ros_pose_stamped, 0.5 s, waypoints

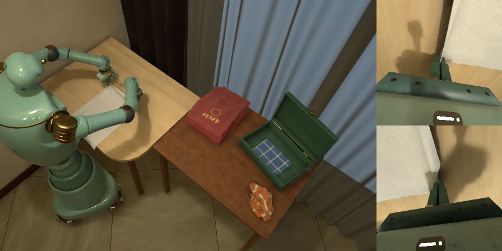R 538 -102 38, 1 4 -100, 100 -1 1, 2. L 539 159 38, 0 4 -100, -100 1 0, 2. Base. Camera -137 -1100 1615, 42 34 -84, 65 -76 2
right_pose: {position: {x: 0.5376, y: -0.1017, z: 0.0383}, orientation: {x: -0.710, y: -0.704, z: -0.018, w: 0.011}}
right_gripper: {position: 0.0022}
left_pose: {position: {x: 0.5392, y: 0.1590, z: 0.0376}, orientation: {x: -0.704, y: 0.710, z: 0.013, w: 0.016}}
left_gripper: {position: 0.0019}
base: {forward: 0.0000, left: 0.0000, turn_left: 0.000}

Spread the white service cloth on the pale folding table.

right_pose: {position: {x: 0.5727, y: -0.1005, z: 0.0226}, orientation: {x: -0.707, y: -0.706, z: -0.031, w: -0.029}}
right_gripper: {position: 0.0000}
left_pose: {position: {x: 0.5728, y: 0.1592, z: 0.0221}, orientation: {x: -0.705, y: 0.709, z: -0.028, w: 0.028}}
left_gripper: {position: 0.0009}
base: {forward: 0.0002, left: 0.0000, turn_left: 0.000}
